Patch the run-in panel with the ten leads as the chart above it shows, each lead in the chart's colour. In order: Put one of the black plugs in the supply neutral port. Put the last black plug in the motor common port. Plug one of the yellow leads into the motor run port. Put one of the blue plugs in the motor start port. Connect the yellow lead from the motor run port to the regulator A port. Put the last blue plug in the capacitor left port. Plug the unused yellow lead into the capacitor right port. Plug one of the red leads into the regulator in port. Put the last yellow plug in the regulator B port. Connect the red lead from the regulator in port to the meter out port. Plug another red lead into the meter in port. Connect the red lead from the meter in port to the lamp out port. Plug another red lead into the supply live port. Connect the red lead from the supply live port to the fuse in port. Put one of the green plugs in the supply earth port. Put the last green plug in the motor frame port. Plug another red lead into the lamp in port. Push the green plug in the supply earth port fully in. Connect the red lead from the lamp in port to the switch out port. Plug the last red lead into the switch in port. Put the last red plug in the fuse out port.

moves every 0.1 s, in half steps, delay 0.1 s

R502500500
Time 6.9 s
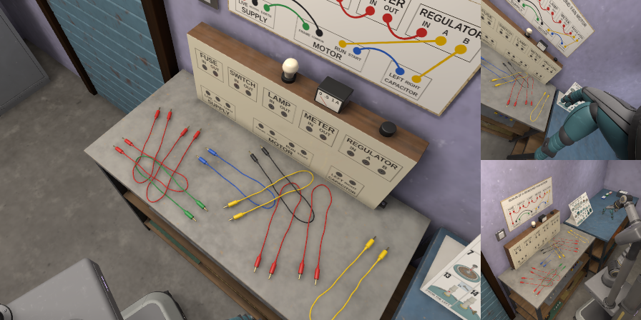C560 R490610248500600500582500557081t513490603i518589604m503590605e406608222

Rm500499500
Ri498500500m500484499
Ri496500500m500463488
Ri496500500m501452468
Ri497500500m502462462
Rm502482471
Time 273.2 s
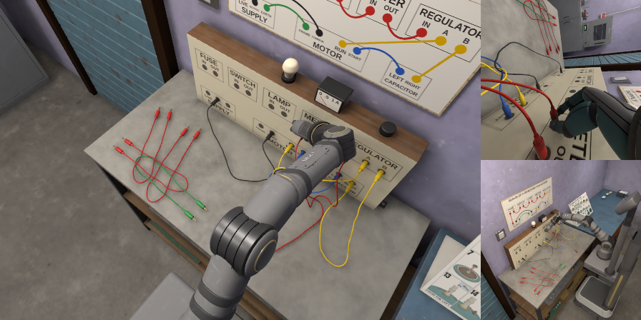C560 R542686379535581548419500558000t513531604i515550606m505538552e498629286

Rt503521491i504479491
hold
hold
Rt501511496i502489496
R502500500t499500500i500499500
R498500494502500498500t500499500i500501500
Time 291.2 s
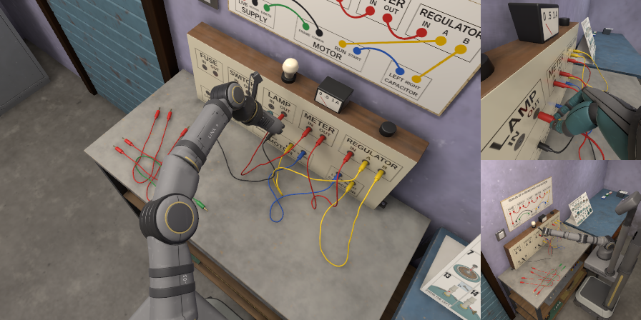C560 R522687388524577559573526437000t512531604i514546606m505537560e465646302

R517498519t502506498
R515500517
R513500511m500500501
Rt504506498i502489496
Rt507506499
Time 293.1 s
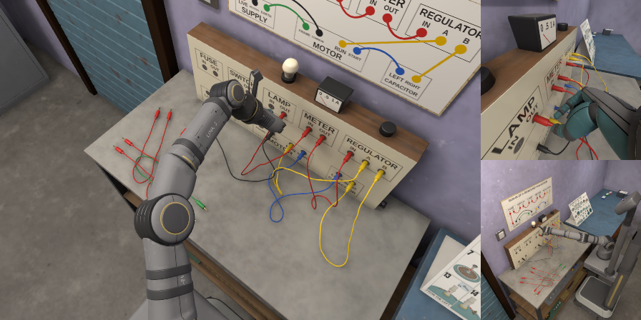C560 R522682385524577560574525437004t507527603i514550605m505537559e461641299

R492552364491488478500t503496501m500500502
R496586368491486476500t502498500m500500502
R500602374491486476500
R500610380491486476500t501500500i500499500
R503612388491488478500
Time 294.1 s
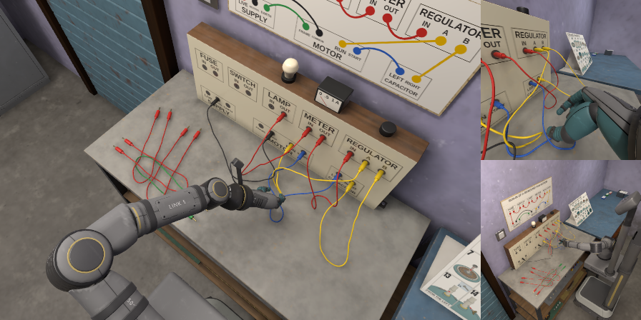C560 R520710343534574558586501448015t512520604i513559605m505536562e430639281

R502502498
hold
hold
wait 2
B500505500
B500514500
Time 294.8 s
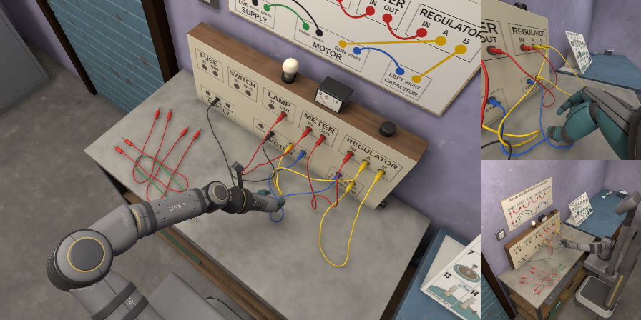C560 R520711342534574557585500448015t512520604i513559605m505536562e430640281

B500526500
B500536500
B500545499
B500553499
B500560499
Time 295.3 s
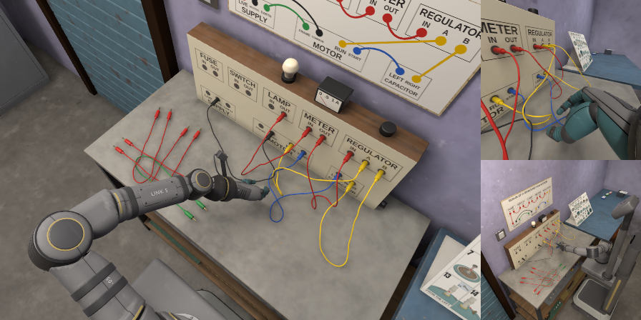C560 R508711352534574557585501448015t512520604i513559605m505536562e419640290

B500566500
B500571500
B500573499
B500574499
B500573499
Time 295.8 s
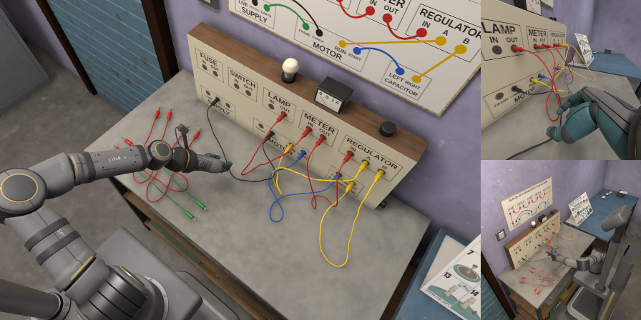C560 R481711373535574557585500448015t512520604i513559605m505536562e394640310

B500571499
B500566499
B500561500
B500554500
B500546500
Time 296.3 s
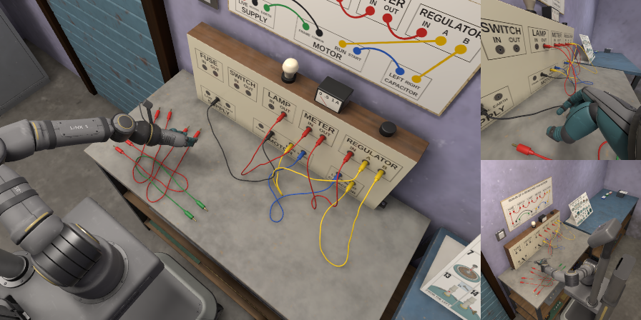C560 R455711394535574557585500448015t512520604i513559605m505536562e367640332

B500536499
B500526499
B500515500
hold
hold
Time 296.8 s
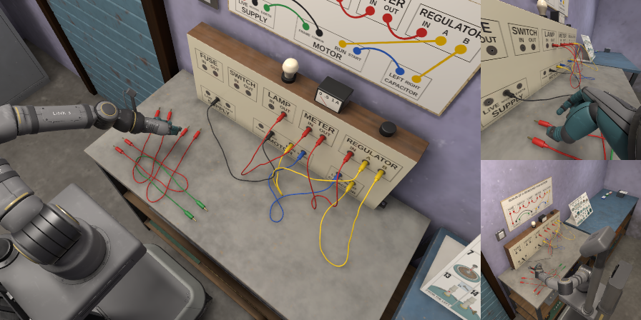C560 R444711403535574557585500448015t512520604i513559605m505536562e354640343

hold
hold
hold
hold
hold
R504516508
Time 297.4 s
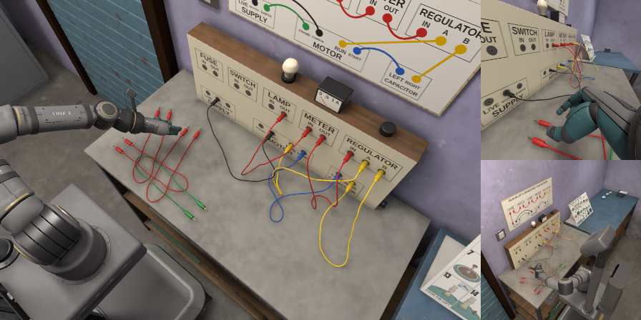C560 R444711403535574557585500448015t512520604i513559605m505536562e353640343

R507532516
R511550524
R511558525500498500500
R511562527
R511564527
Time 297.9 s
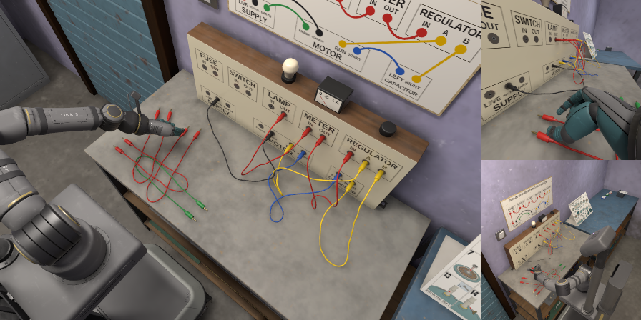C560 R446719407535574557585500448015t512520604i513559605m505536562e354645347

R511564525500498500500
R511564524
R511554518
R507540512
R504524506
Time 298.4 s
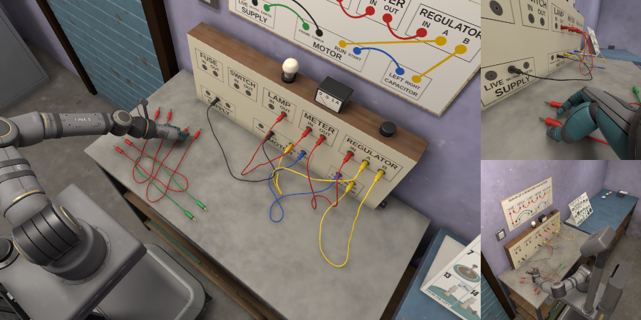C560 R447731412535574557586500449015t512520604i513559605m505536562e357656353

hold
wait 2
Rt499502500i499497500
Rt499504500i499495500
hold
Rt499505500i500494500
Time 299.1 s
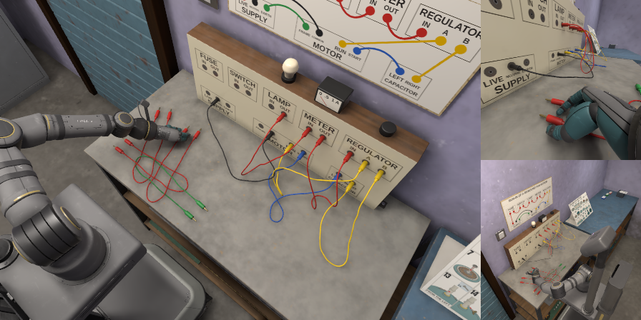C560 R448733412535574558586500449012t514522605i513557606m505536562e357658354

Rt499504500i500493500
Rt499504500i500493499
Rt499505500i500491499
Rt499505500i500491499
Rt499505500
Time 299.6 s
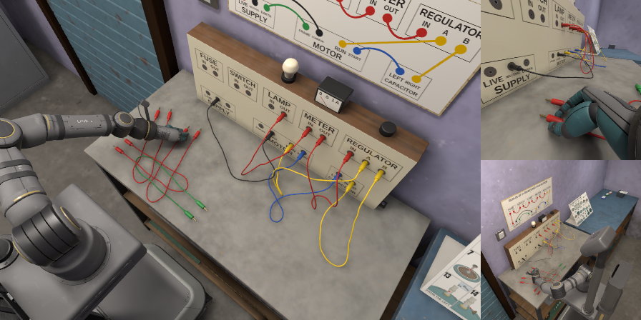C560 R448733412535574557586500449004t514527605i513551606m505536562e357658354

R502506502t500504498i501495498
Rt500510496i502489495m500500498
Rt501515494i503484493m500500497
Rt501516494i503484493
Rt500516494m500500497
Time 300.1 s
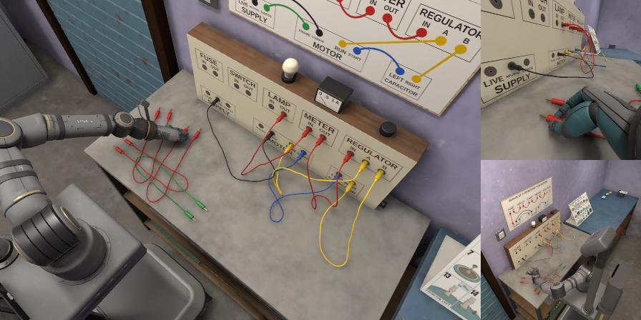C560 R448733412535574558586500449001t514529604i514549605m505537560e357658354

Rt500515495m500500497
hold
hold
Rm500500497
R502502500
R502488500
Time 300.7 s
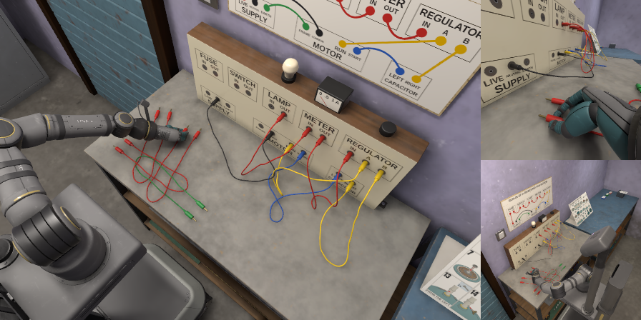C560 R447733412534574558586500449001t515529604i516549605m505537556e358658354

R502466500m500501498
R504428504498504500500
R507398512498508502500t502511496i499490496
R522394537496512502500t503507498i498494498
R537412566496516504500t504507498
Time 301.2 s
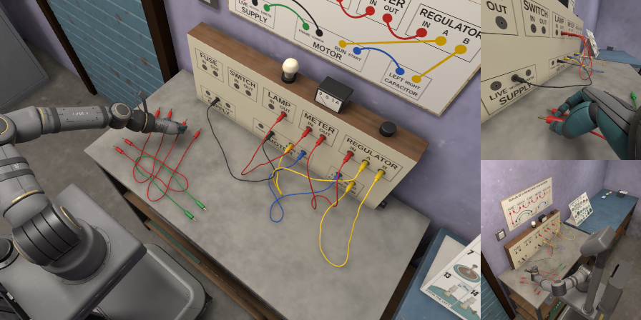C560 R448722413535575556585500447002t512529604i515549605m505538553e358652353

R556450591494516504500
R567486601494516504500t502507498
R564512587496512502500t501509497i501492497
R551522566t501510497i502490497
R532518539t501512496i502488496
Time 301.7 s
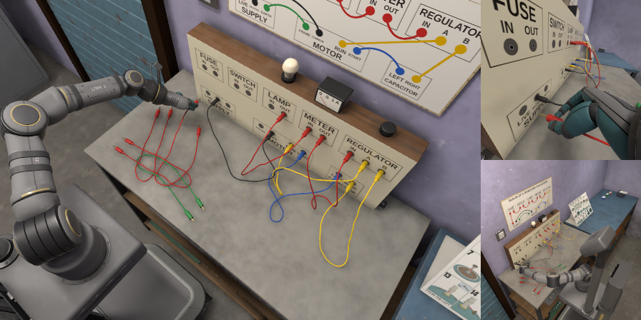C560 R459715430539578549578500438002t514529604i513549605m506538553e373652361

Rt501513495i502487495
Rt501512496i502488496
Rt500506498i501494498m500500499
hold
Ri501493498m499500500
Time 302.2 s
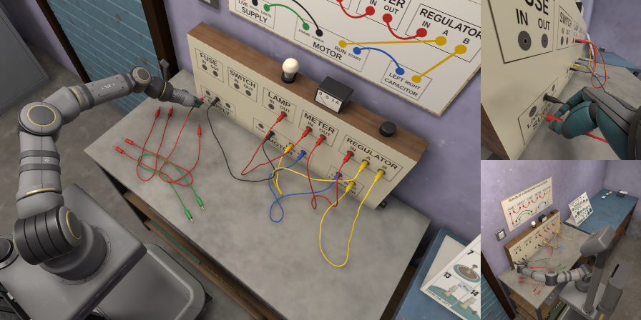C560 R461717433539578549578500438002t514529604i513550605m506538553e379657364

Rm500500501
hold
R504498504t501508498i501491497
R506494510
R511494514t501509498m500500499
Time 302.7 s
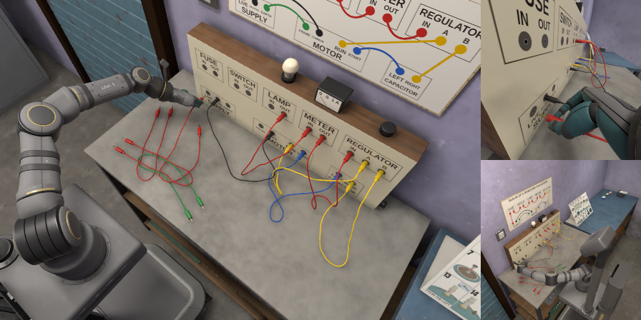C560 R461717434539578549578500438002t514529604i513549605m506538553e379657364

R511496512
R508498508
R508498506
R506498506
R508500506
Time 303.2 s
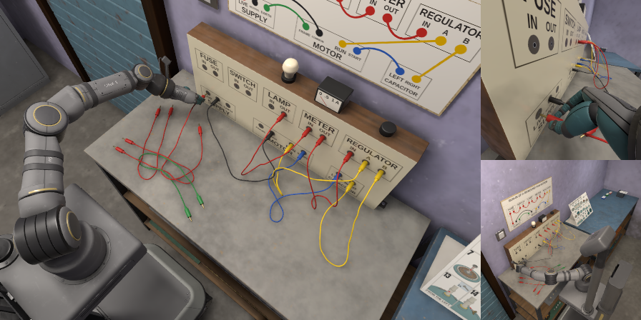C560 R463716436539578549578500438002t514529605i513549605m506538552e381658365

R506500506
R506500506
hold
R504500502
R504498502
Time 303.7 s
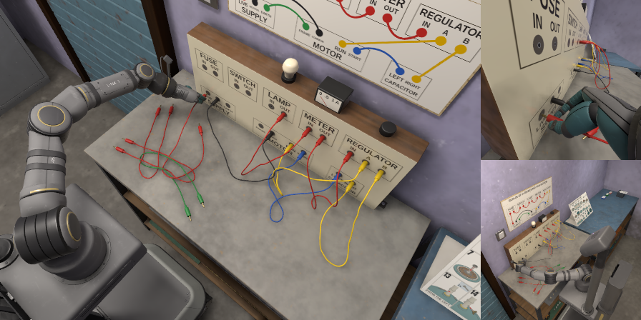C560 R464717437539578549578500438002t514529605i513549605m506538552e383659365

hold
hold
Rt501509497i502490497
Rt501512496i502488496
Rt501514495i503486495
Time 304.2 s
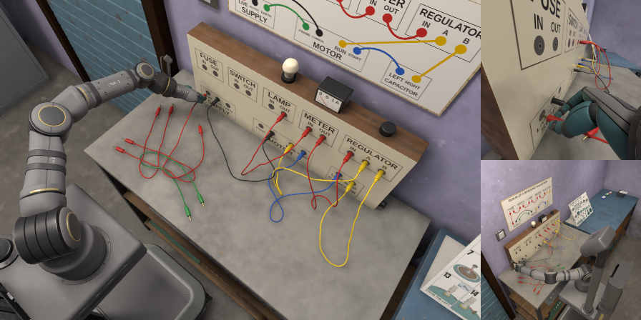C560 R464716437539578549578500438002t514529604i513550606m506538552e383659366

Rt501517493i503482492
R504502502t502519492i504480491
R506502504t502520491i503479490
R508502504t501513495i502485494
R510502504t502515494i503483493
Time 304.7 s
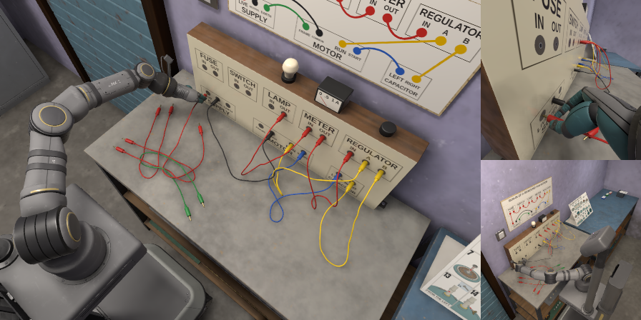C560 R464717438539578549578500438000t514530604i513549605m506538552e384659366

R508502504t502517493i503481492
R504502506t503520492i504480491
R502500506
R500498508500498500500i501479490
R502498504i503480491
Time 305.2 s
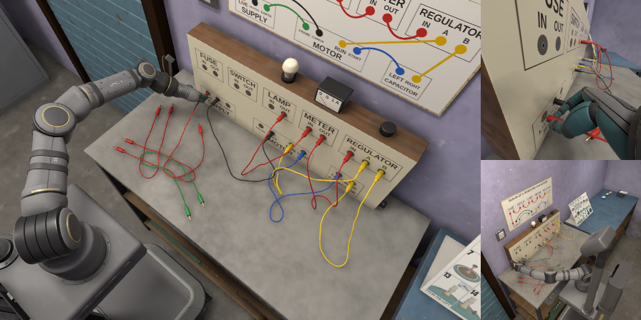C560 R465717438539578549578500438000t513530604i514549605m506538552e385660366

R506498502
R506500502
hold
hold
R502502502t503515494i503485494
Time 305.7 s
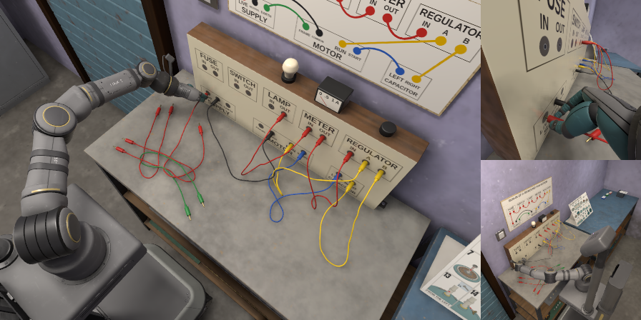C560 R465716439539578549579500438000t513530604i513549605m506538552e385660366

R502502500t501505498i501495498
R498502496500502502500t500499500i500501500
R491502488498504502500t500499500
R487502481498506502500t500498500i500501500
R483502477498508502500t500498500i500502500
R487500483t499496500i499504500
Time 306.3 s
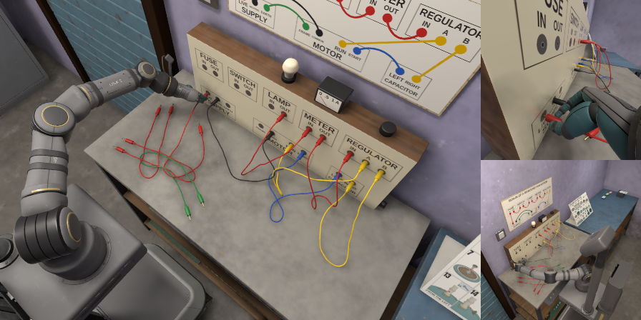C560 R464717438539578548578500437004t513528604i513551606m506538552e384659366

R493500488
Rm500500502
Rt500499500m500499506
Rm500499504
Rm500498504
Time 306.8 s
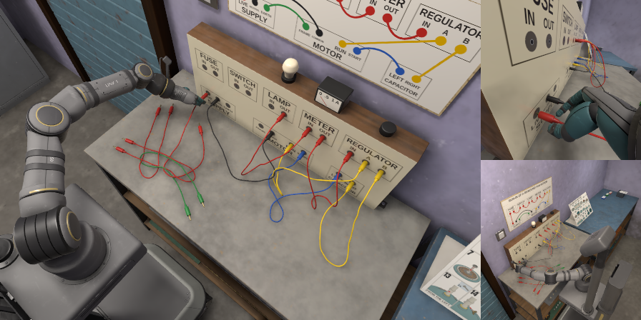C560 R462717435540579547576500435009t513524604i512555606m506537554e382658365

Rt500504501i501494500m500500506
R502500500
R502502500498500500500t500505500i501493500
Rt500506500i501493500
R502500498t500506500i501494500
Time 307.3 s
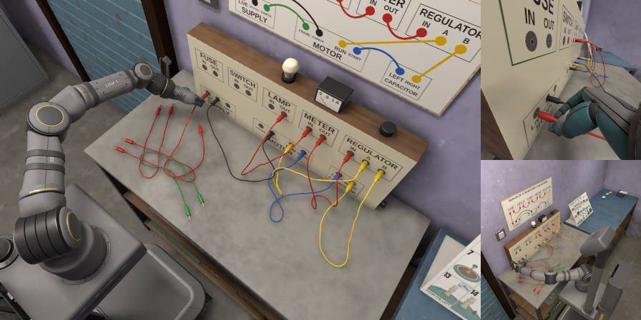C560 R462717435540579547576500435003t513528605i513550606m506536562e382658365

Rt500503499i500497499
Rt501509496i502489495m500500499
Rt502516493i503482492m500500497
R504500504t502513495i503487494
R508498510i502488495m500500497
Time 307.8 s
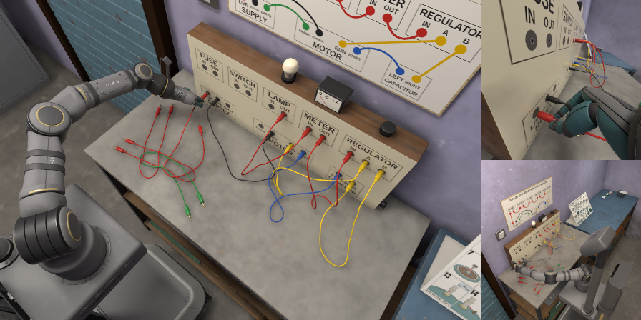C560 R462717435540579546576500435000t513531604i514546606m506537561e383658365

R511496516t501514495i502485494m500500497
R515496519t502517494i502482492
R515496521t502519492i503479490m500500497
R511496522t503521491i503477488
R511496518502498500500t504524489i505474486m500500497
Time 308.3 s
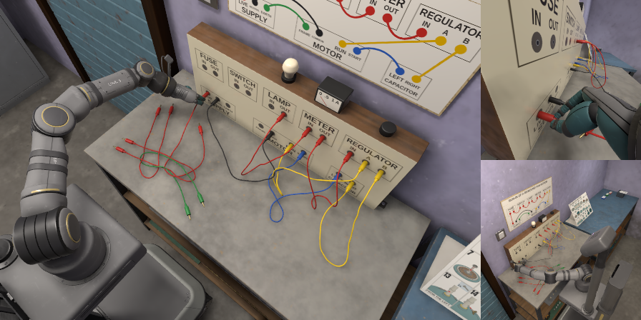C560 R464717437540579546575499434000t511532604i513546606m506537557e385660366

Rt505526487i506472484
R513498515m500500498
R511498516i506471484m500501498
hold
hold
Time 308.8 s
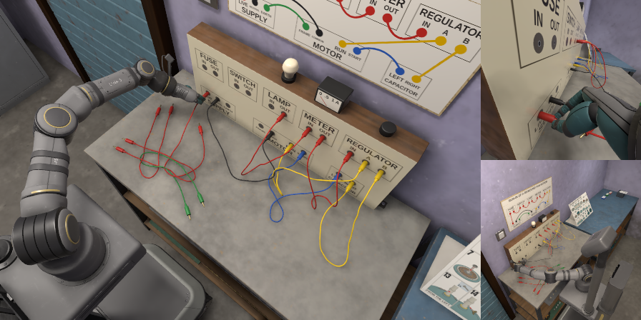C560 R464717437540580545575500434000t510533604i513547606m506537553e386660366

R504500506t505522489i505474486
R500500498t503509496i502488494m500499504
R500500496t502493500i500505499m500499508
R500496494t501487501i499512500m500499506
R495478486t501486501i499513500
R491458472500496500500i500511500m500500502
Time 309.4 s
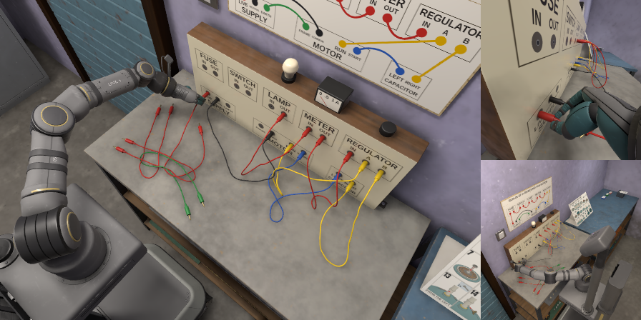C560 R463717437540579547576500435002t512528604i513550605m506537559e384659366

R491440444502480500500t501496500i500504500
R494434416504462500500i500500501
R505446388504444500500t500501500i500499500m499500502
R514470369504434498500
R524504365504430498500
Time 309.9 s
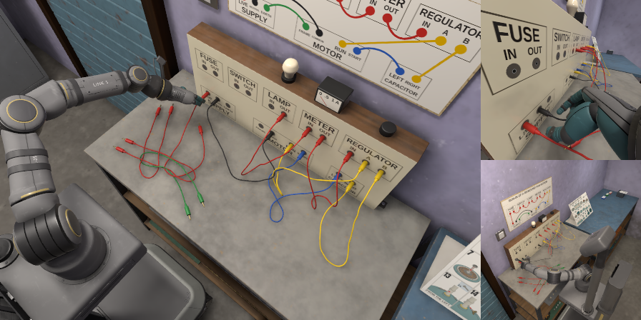C560 R462706426532578554586501449016t513519604i513560606m506536561e374643358

R528532369504428498500
R523568403504426498500e590450490
R515598445506426498500e600508531
R506610490506436500500e583554558
R499600516504454502500e561570557
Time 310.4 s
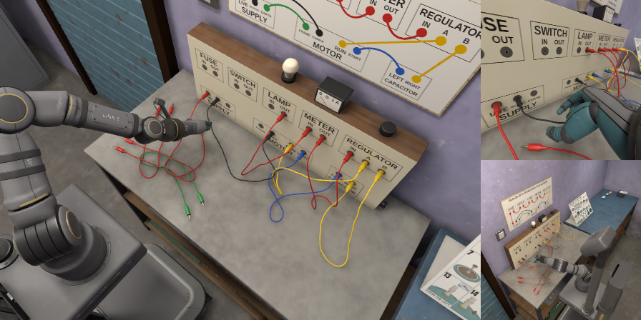C560 R466713404503576565600499496015t513520604i513559605m505536562e384627351

R497570520e534556540
Re517532521
R500514506500496502500
hold
hold
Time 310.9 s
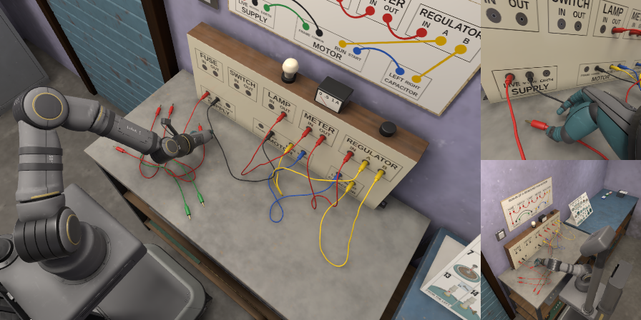C560 R465727407489575566599500516015t513520604i513559605m505536562e392636359

hold
R497504514502496500500
R493510528502492500500
R490522539502488500500
R490530541500488500500
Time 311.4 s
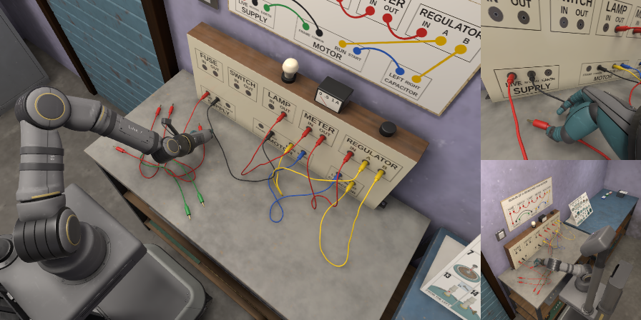C560 R464728408488574566598500518015t513520604i513559605m505536562e393637359

R493532530e501534516
R495526520
R498516510
R500508504
hold
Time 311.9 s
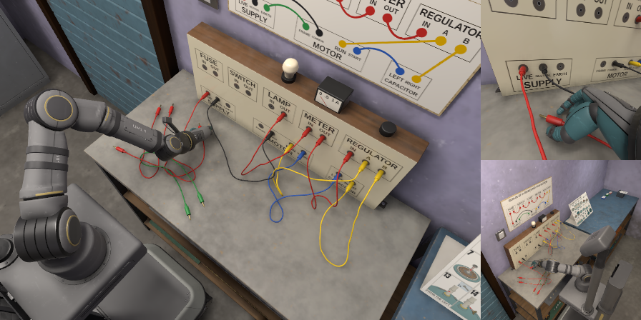C560 R463733414484574565597500523015t513520604i513559605m505536562e393643362

hold
Rt499504499i500496499
Rt500510498i501490498m500500498
Rt500516496i502485496m501500497
Rt500515496
Rt499511497i501491498m500500497
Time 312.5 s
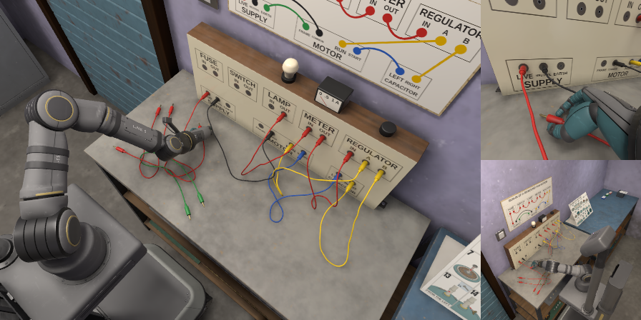C560 R462733414484574565597500524004t515527603i514551603m505536561e393643362

Rt499505499i500497499m500500497
R502502500t498501500i499500500
Rt499502500i500499500m500500497
Rt499504499i500496499
Rt499506498i501494498m500500497
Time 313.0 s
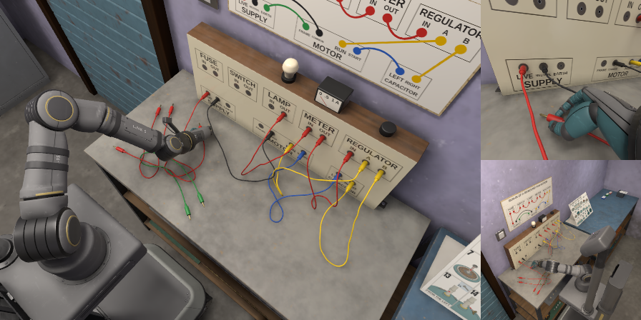C560 R463733414484574565597500523002t515529603i514551604m505536557e393643362

R500500498t499507498i501493498
R502486492t499509497i501492497
R505466482500502500500t499509497i501491497m500501498
R506428468500514500500
R506396458498530500500t500504499i500496499e463410444
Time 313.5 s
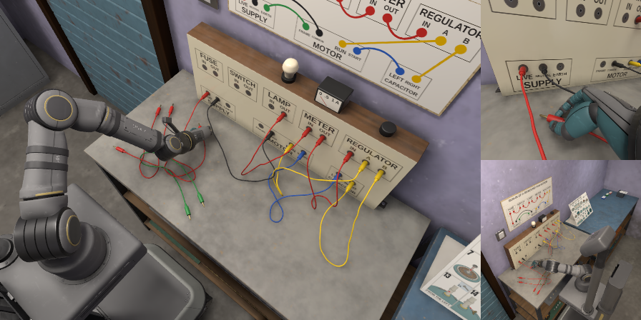C560 R463732414484574565597500523001t514529603i514550604m505537554e393641361

R500372460496548500500t500503500i500498500e438398423
R493362470494558502500t500504499i500496499e418410416
R478364495492566502500t500506498i501494498
R465368524492570504500t501508497i502492497
R457380560492572502500t501509497i502491497
